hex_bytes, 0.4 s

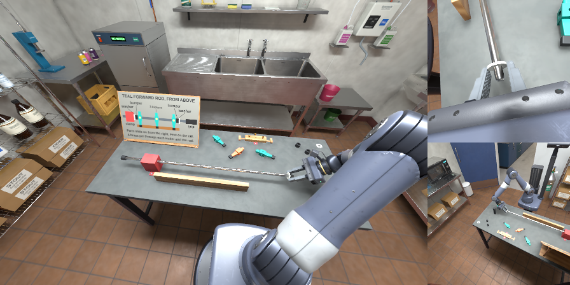R 365 609 334, -69 72 9, 13 0 99, 31. Base. Head 8 48. Camera 1526, 0 74 67, 100 0 0

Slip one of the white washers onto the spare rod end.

80980380D800800800953800800800800800
